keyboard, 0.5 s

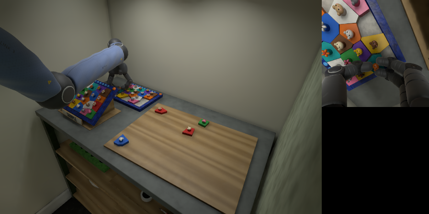R -239 530 1023, -1 100 1, -95 0 -33, 4, tips 0 -17 158, 15 11 160, -15 9 160. Base. Camera 563, 1 54 84, 100 -2 0

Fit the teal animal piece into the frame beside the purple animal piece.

> d3 f6 w1 x4
